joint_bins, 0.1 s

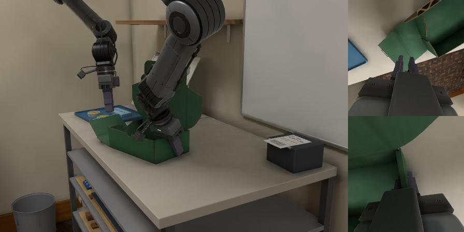R joints 24 35 -97 90 13 -50 77, 328 -127 22, 47 7 -88, 14 -99 0, 13. L joints 53 49 -109 109 -41 -27 102, 263 188 109, -4 -19 -98, -55 -81 18, 17. Torso joints 707. Base. Camera -342 -995 422, 59 77 -25, 79 -61 -1

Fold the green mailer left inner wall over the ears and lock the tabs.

128 128 128 128 128 128 128 10 125 134 129 129 134 130 134 25 128 128 128 128
